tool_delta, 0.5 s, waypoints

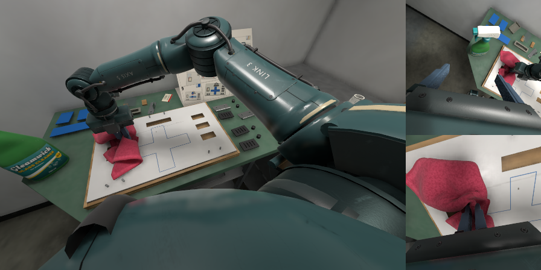R -276 376 304, 0 100 0, 93 0 37, 8. L -448 108 81, -30 88 36, 78 1 63, 105. Base. Head -31 49. Camera 417, 0 76 65, 100 0 0

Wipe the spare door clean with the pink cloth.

R503628503500500500496 L500501500500500500500 B500500500
